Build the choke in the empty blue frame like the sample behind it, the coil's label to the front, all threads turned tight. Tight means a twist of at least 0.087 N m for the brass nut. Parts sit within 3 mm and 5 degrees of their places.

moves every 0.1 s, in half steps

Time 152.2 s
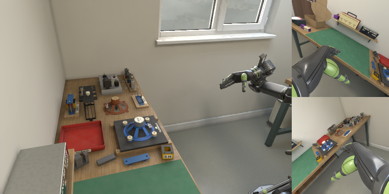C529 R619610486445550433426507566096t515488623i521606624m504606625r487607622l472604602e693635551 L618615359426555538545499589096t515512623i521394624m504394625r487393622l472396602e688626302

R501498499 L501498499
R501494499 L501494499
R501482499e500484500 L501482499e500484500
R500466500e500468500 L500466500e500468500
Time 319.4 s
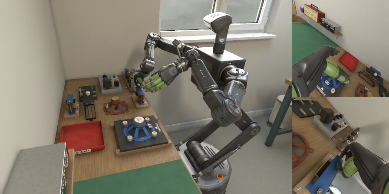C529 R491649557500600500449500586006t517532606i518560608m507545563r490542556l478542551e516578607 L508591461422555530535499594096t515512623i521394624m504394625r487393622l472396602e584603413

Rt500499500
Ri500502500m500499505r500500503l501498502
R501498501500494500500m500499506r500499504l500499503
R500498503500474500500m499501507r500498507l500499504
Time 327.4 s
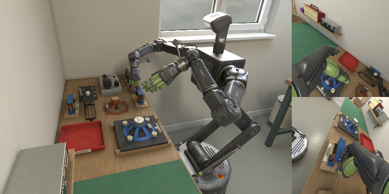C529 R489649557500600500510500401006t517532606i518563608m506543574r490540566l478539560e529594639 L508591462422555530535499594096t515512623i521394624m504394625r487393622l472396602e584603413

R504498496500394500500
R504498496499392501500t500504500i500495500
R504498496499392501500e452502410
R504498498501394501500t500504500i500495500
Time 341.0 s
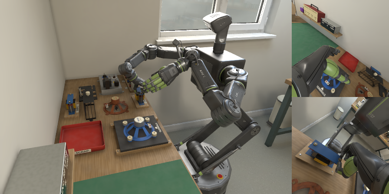C529 R497648533500600500596500529007t518531607i518563608m506543574r490540566l478539559e511592585 L508591462422555530535499594096t515512623i521394624m504394625r487393622l472396602e584603413

Rt500505500i501495500
R501498501
Ri501495500
Ri500495500
Rt500501500i499500500
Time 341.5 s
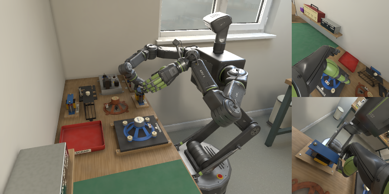C529 R498648532500600500596500529001t518535607i519558608m506544574r490540566l478539559e511592584 L508591461422555530535499594096t515512623i521394624m504394625r487393622l472396602e584603413

Rt500501498i500496497
Rt501509494i502489493m500500497r500500498l501500498
Rt502515489i504483488r500500497
R500498503500504500500t502516490i504482488m500500497l501500497
R500498503500522500500t502518489i504481487m500500497r500500497
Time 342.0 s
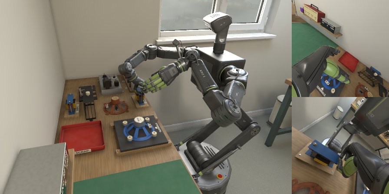C529 R497649532500600501597500526000t518537605i519556607m506544571r490540563l479539557e511592585 L508591461422555530535499594096t515512623i521394624m504394625r487393622l472396602e584603413

R500498503500546500500t502517490m500500497r500500497l500500498
R500498503500572500500m500500497l500500498e500502551
R497498503500592500500m500500497r500500497l500500498
R499498504499600501500e510496590
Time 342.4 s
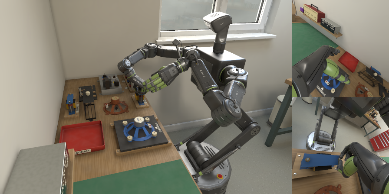C529 R497648532499600501595501469000t517537605i519556608m506544567r490540560l479539554e512593595 L508591461422555530535499594096t515512623i521394624m504394625r487393622l472396602e584603413

R499500504497602500500i504481486m500500497r500501497l500501498
R500500506499604499500e525492598
R500498506500604500500m500500497l500501498
R500498506500602500500m500501498r499501498e534474582
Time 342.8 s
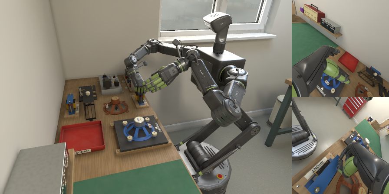C529 R496648533500600501546501411000t517537605i519556608m506544564r491541557l479541552e516590616 L508591462422555530535499594096t515512623i521394624m504394625r487393622l472396602e584603413

R500498506497598500500
R502498504497586500500e529456545
R502498504499572501500r500502499l500501499
R502498504500566500500e519438506
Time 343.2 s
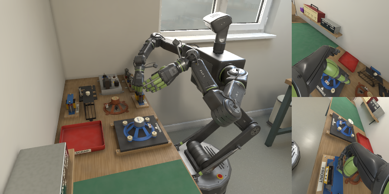C529 R496648534500600501486501401000t517537605i519556608m506545563r490543556l478541551e522581625 L508591462422555530535499594096t515512623i521394624m504394625r487393622l472396602e584603413

R504498504500562500500e514450499
R504498504500558500500e507480501
R504498504500558500500e500502503
R504498504501560501500
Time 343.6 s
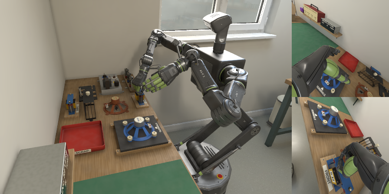C529 R496648534501600500445501417000t517537605i519556608m506545563r490543555l478542551e524575626 L508591462422555530535499594096t515512623i521394624m504394625r487393622l472396602e584603413

R506498503501568501500
R506498503500574503500
R504498501500584503500
R504498501501594501500e472490426
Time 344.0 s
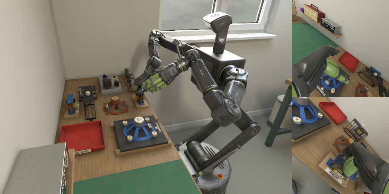C529 R497648535501600500408501462000t517537605i519556608m506545563r490543555l478542551e521575619 L508591462422555530535499594096t515512623i521394624m504394625r487393622l472396602e584603413

R504496501501602501500
R504496501501604501500e475490399
R503496500501604501500
R504496498501604501500e485504403
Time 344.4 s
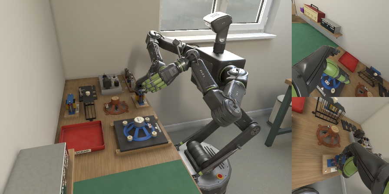C529 R497648535501600499404501528000t517537606i519555608m506545563r490543555l478542551e516573600 L508591462422555530535499594096t515512623i521394624m504394625r487393622l472396602e584603414

R504496498503592503500t502509495i502490493
R503496497503572503500t500501500i500499500
R501496499501544501500t500498500i500502500
R503498500500520500500t501496500i500504500
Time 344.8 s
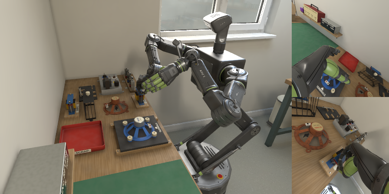C529 R497648534499600500433499574000t516536606i518557609m506545563r490543555l478542551e514576587 L508591461422555530535499594096t515512623i521394624m504394625r487393622l472396602e584603414

Rt501494501i499507499m500499503r500499502l500499501
Rm500500506r500496504l501497503
Rt500498500m500500506r500499505l501498505
R501498501500488500500i500501500m500500506r500499503
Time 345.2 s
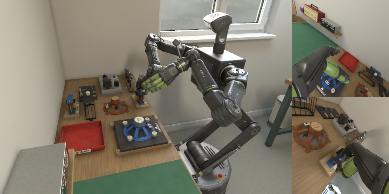C529 R498648534499600500433500574008t517531606i518564608m506544569r490541560l479539555e514576587 L508591461422555530535499594096t515512623i521394624m504394625r487393622l472396602e584603413

R501500501500466500500t500501500i500499500m500499505r500500506l500500502
R500500503500440500500l500501503e505486539
R499498504500416500500m500500502r500500504
R499498504499400499500m500500502r500500502l500500502
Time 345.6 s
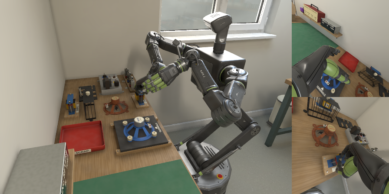C529 R497648534500600500405500532007t517532606i518563608m506543573r490541565l478540558e515574595 L508591461422555530535499594096t515512623i521394624m504394625r487393622l472396602e584603413

R499498504499394499500l500500501e519496598
R497498503500394500500
R499498501500396500500l501500501
R499498501499402499500e528516585
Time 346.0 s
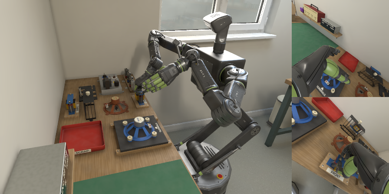C529 R497649534500600501411500455006t517532606i518563608m506543574r490540566l479540559e519575616 L508591462422555530535499594096t515512623i521394624m504394625r487393622l472396602e584603413

R499498501499412499500e527496557
R499498499499420499500l500499501
R499498499497430500500e512494519
R499498499497436500500
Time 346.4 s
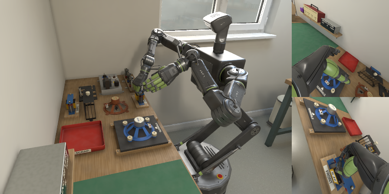C529 R497649534500600501445501417006t517532606i518563608m506543574r490540566l479539560e524574625 L508591462422555530535499594096t515512623i521394624m504394625r487393622l472396602e584603413

R499496499499440501500e498532514
R499498499500438500500e489566515
R501500499500432500500e485584508
R503498497499428501500e481586491
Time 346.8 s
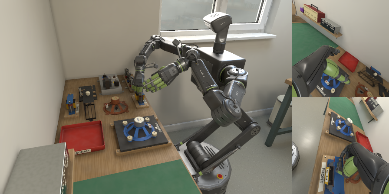C529 R496649533500600500495500400006t517532606i518563608m506543574r490540566l479539560e522586627 L508591462422555530535499594096t515512623i521394624m504394625r487393622l472396602e584603413

R503498500500422500500e479576476
R503498500500408500500
R503498497500396500500
R504498496500394500500e466514410
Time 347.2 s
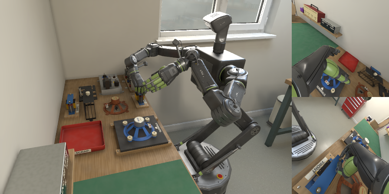C529 R496649533500600500561500421006t517532606i518563608m506543574r490540566l479539560e516598617 L508591462422555530535499594096t515512623i521394624m504394625r487393622l472396602e584603413

R504498496500394500500t501505500i501495500
R504498498499394501500e477500401
R506498500501394501500t500504500i500495500
R506498500501394501500t500497500i501495500e490490401
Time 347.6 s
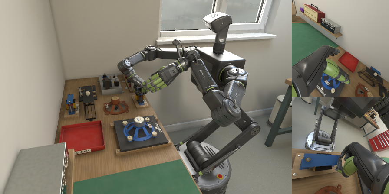C529 R497649532500600499599499488001t518535607i518558608m506543574r490540566l479539560e512599597 L508591462422555530535499594096t515512623i521394624m504394625r487393622l472396602e584603413

R506498500501402501500t500499498i500497498e497474417
R503498503501422501500t501508495i502491494m500500498r500500498l500501498e503460440
R500498503501456501500t502516491i503485489m500500497r500500497l501500497
R499498504501504501500t502517490i504483488m500500497l501500497e501488499
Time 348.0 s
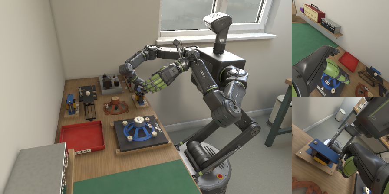C529 R498649532501600500594500534000t518536605i519556607m506543573r490540564l479539558e511593584 L508591461422555530535499594096t515512623i521394624m504394625r487393622l472396602e584603414

R497498506500546503500t502517490i504482488m500500497r500500497l501501497e499492528
R497498506500580503500t502518490m500500497r500500497l501500497
R497498506500600500500m500500497r500500497l500500498
R499500507500608500500t502518489m500500497r500500497l500500498
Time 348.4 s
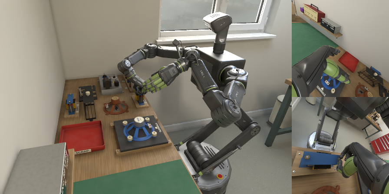C529 R497649532499600500596501473000t518537605i519556608m506543568r490540560l479539554e511593594 L508591461422555530535499594096t515512623i521394624m504394625r487393622l472396602e584603414

R499500507500608500500
R500500508500608500500i504482487m500500497r500501497l500501498e525496604
R502500510500608500500
R503500508499608499500m500500497l500501498e534476588
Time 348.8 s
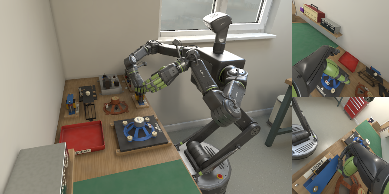C529 R496649533499600501548502412000t518537605i519556608m507543565r491541557l479540552e516592615 L508591461422555530535499594096t515512623i521394624m504394625r487393622l472396602e584603413

R505500507497602500500m500501498r499501499e535466572
R507500507497588500500e529462551
R507500507499578499500
R507500504500572500500m500501499r500501499l500501500e518450513
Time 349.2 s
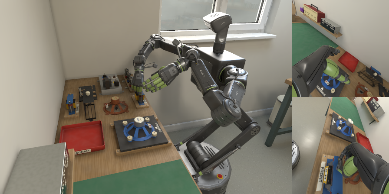C529 R495648534500600501492501400000t518537605i519556608m506544564r490542557l478541551e522584626 L508591462422555530535499594096t515512623i521394624m504394625r487393622l472396602e584603413

R509500502500566500500e514442499
R509500502499562499500e509450490
R510500501500560500500e502470486
R510500501500564500500e496486486
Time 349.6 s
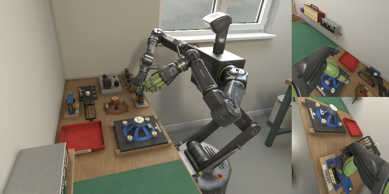C529 R496648535500600501442501418000t518537605i519556608m506545563r490542556l478542551e524574625 L508591462422555530535499594096t515512623i521394624m504394625r487393622l472396602e584603414

R510500501499570501500e490494478
R510500498499574501500e483498465
R510500498499586501500e476494443
R510500498499598501500e472490418
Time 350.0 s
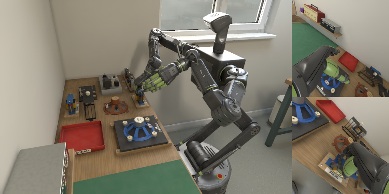C529 R496648535500600501410500457000t518537605i519556608m506545563r490542556l478542551e521573618 L508591462422555530535499594096t515512623i521394624m504394625r487393622l472396602e584603413

R508500497499606501500e473490402
R507500495501608501500e475494394
R505500494501606501500e481502393
R504500493500604503500t502515491i503485490r500501500e487508404
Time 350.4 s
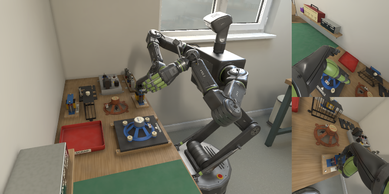C529 R498649535500600500410500543000t518537605i519556608m506545563r490542556l478542551e516571597 L508591462422555530535499594096t515512623i521394624m504394625r487393622l472396602e584603414

R504498493500588503500t501506497i501494497
R501498493500564500500t500499500i500501500r500499500
R500500494500536500500t501497501i500503500r500499500
Rt501495500i499504499
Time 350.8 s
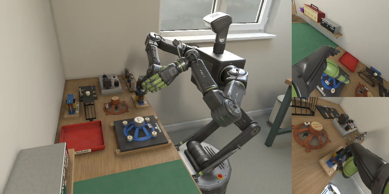C529 R498649534500600501434499575002t517535606i518559608m506545563r490542556l478542551e515574586 L508591461422555530535499594096t515512623i521394624m504394625r487393622l472396602e584603414

R503500500499502501500t501493501i499506499m500499505r500499504l500500502
Rt500496500m500498507l501498505
R503496503500498500500t500499500i500502500m500498508l500499503
R500498503500480500500t500501500m500500506r500499505l501498505
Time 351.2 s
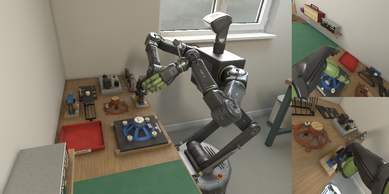C529 R498649534500600501433499574008t518530606i518563607m506543569r490541560l478540555e515574585 L508591461422555530535499594096t515512623i521394624m504394625r487393622l472396602e584603413

R500498503500456500500m500501504
R499498504499428499500m500501503r500500504e505486554
R499498504499406499500r500500502l500500502
R499498504499396499500r500500502e514494594
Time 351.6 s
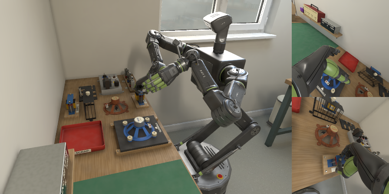C529 R497649534500600501403500523007t518531606i518563608m507544574r490540565l479539559e516572597 L508591461422555530535499594096t515512623i521394624m504394625r487393622l472396602e584603413

R497500503499394499500
R499498501497392500500e526508602
R499498501497394500500
R500498500499406501500e526508570
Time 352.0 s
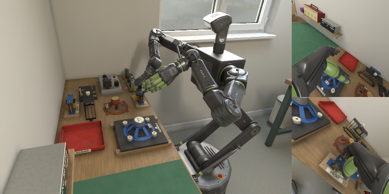C529 R497649534500600501415500447007t518531606i518563608m507544574r490540566l479539559e521573618 L508591462422555530535499594096t515512623i521394624m504394625r487393622l472396602e584603413

R497498500500420500500e520496543
R499498499499428499500e515488522
R499498499499434499500
R499498499499440501500e501520514
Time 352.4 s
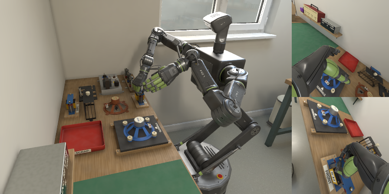C529 R496649534500600501453501412007t518531606i518563608m507544574r490540566l479539559e524572624 L508591462422555530535499594096t515512623i521394624m504394625r487393622l472396602e584603413

R499498499499444501500e492552517
R500498500500442500500e488572516
R503498500500432500500e483586504
R504498498500424500500e481584491
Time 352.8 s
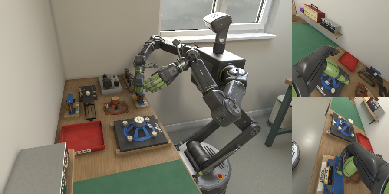C529 R496649534500600501499501400007t518531606i518563608m507544574r490540566l479539559e522586627 L508591462422555530535499594096t515512623i521394624m504394625r487393622l472396602e584603413

R501498499500418500500
R503498497500406500500
R504498496497396500500
R504500496499392499500
